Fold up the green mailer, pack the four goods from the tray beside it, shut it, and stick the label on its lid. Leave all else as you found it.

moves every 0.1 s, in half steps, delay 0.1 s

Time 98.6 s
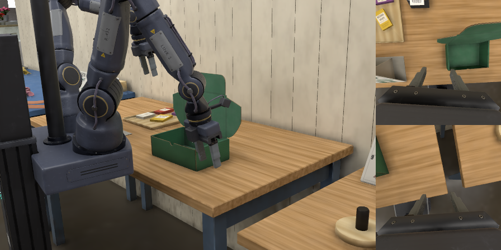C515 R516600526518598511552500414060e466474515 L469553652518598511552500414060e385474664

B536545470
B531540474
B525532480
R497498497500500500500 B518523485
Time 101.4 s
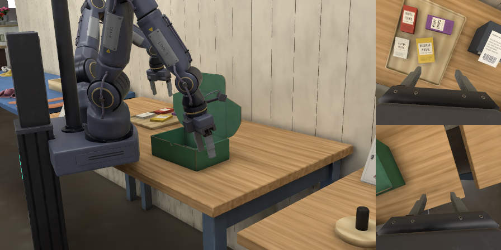C515 R515599541519598509543500410060e464474535 L470595741511598517585500447086e403490713

L486564577503482499500
L487562574503482499500
L492538546
L495512515
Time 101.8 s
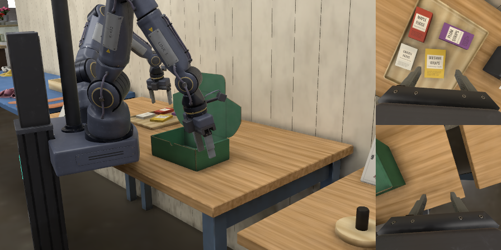C515 R515599541519598509543500410060e464474535 L467607755509598518590500456086e407499720

hold
hold
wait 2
L500498500
hold
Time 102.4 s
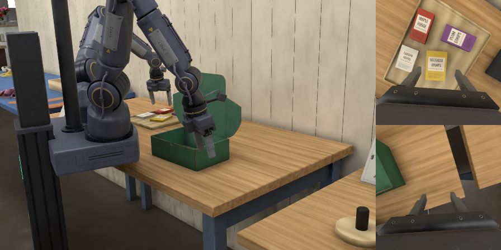C515 R515599541519598509543500410060e464474535 L467607755509598519590500456086e407499720

hold
L498498499500498500500
hold
L498498499500500500500
L496512499e497512510
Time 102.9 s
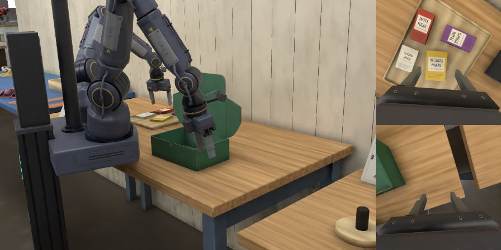C515 R515599541519598509543500410060e464474535 L467607755509598519590500457086e407499720

L491538501500498500500
L489558503
L494562500
L498554499
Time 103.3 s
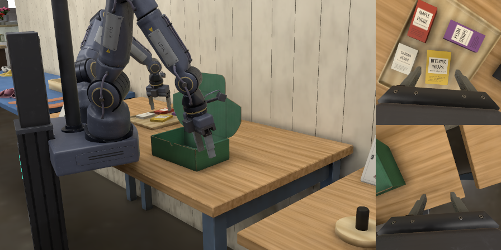C515 R515599541519598509543500410060e464474535 L466618756509598519591500458086e409504724

L498536499
L498524499
L499518497
L499516497
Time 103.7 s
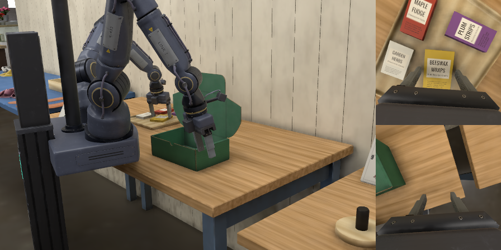C515 R515599541519598509543500410060e464474535 L466624756509598519591500458086e412508726

hold
hold
hold
L498498499500500500494
L498498499
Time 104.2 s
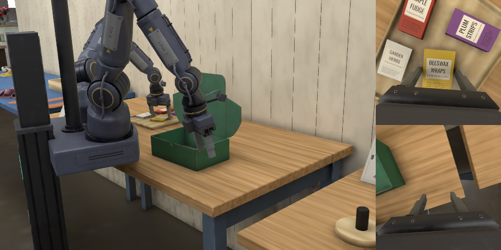C515 R515599541519598509543500410060e464474535 L466626756509598519591500458086e413509726

hold
hold
L498498499500500500494
hold
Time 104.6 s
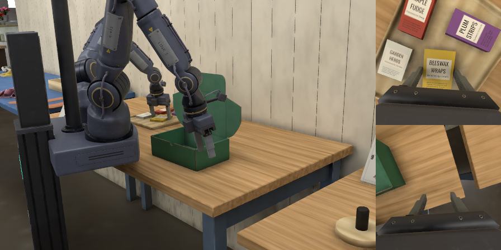C515 R515599541519598509543500410060e464474535 L466625756509598519591500458075e412509726

L498498499500500500494
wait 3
L501498498500500500494
hold
hold
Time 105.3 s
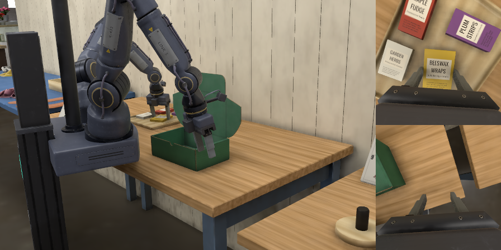C515 R515599541519598509543500410060e464474535 L466625756509598519591500458073e413509726

L498498499
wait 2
L498454499
L499408497
L497390482e459438464
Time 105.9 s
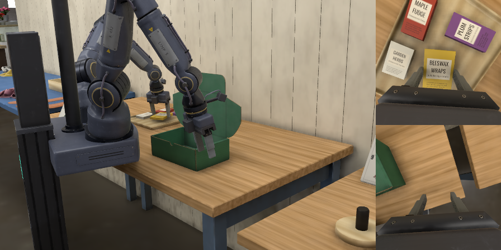C515 R515599541519598509543500410060e464474535 L466616756509598519591500458073e409503723

L496408461500502500500
L492436432500506500500
L492464405500508500500
L490486392500508500500
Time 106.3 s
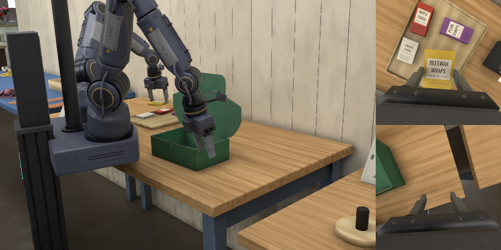C515 R515599541519598509543500410060e464474535 L465602743510598519589500455073e404491714

L489496390500510500500
L488498391498510499500
L489498390498508499500e504480474
L489498390499508502500e507484477
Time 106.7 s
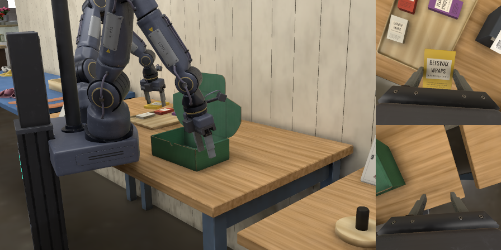C515 R515599541519598509543500410060e464474535 L463601719511598518586500449073e405485707

L489498390499508502500e513486479
L489498390498508499500
L489498390498510499500
L490498392500510500500
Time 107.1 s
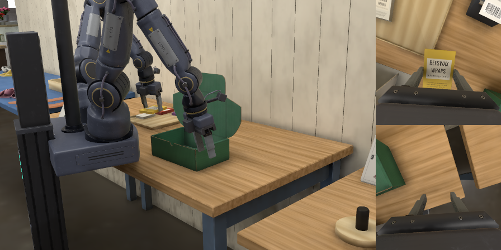C515 R515599541519598509543500410060e464474535 L461601696512598517582500443073e408482702

L489500390500508500500
L490500392498508499500
L496498392498508499500
L513500393500508500500e583516484
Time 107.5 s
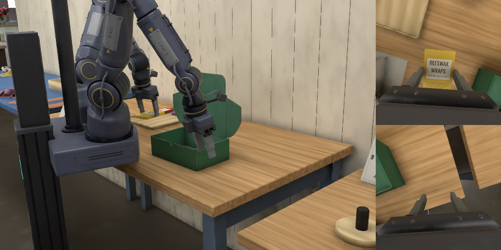C515 R515599541519598509543500410060e464474535 L460601672513598517579500438073e419482698

L530502398499508502500e595524479
L549502404497508501500e597528472
L560500414498506499500e589530465
L568500417499506497500e584532459
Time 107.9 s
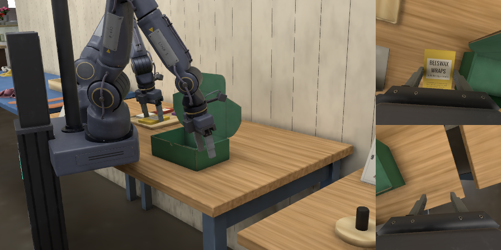C515 R515600541519598509543500410060e464474535 L469601652513598516575501434073e440487692

L570502417501506498500e578534453
L571502415500506500500
L571502415498508499500
L570500417498508499500
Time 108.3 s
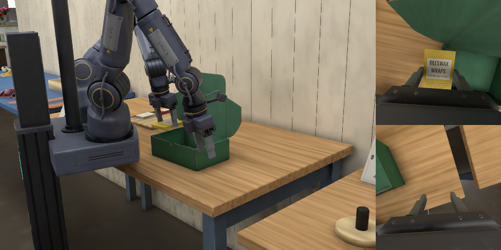C515 R515600541519598509543500410060e464474535 L485602634514598515572501431073e456495681

L569500421499506497500e555536446
L569500421501506498500e551540445
L570502417501506498500e546540439
L567502418499506497500e541540435
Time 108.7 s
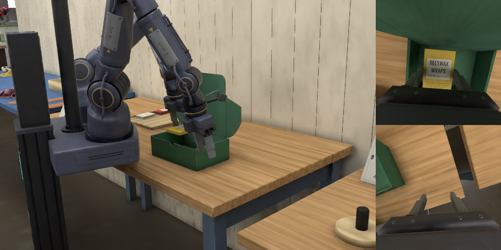C515 R515600541519598509543500410060e464474535 L500603616514598515569501428073e467503669

L564500424499506497500e534540437
L539500456
hold
L499496502
